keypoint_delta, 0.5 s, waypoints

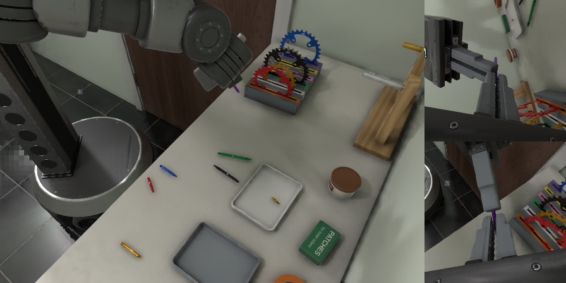R 11 454 576, 1 69 73, 82 -42 38, 5. L -2 459 608, 49 17 -86, 33 87 36, 3. Camera 594, -2 78 63, 100 3 0

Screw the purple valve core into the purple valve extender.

R500500500505498502496502498 L500501500507475500490521499
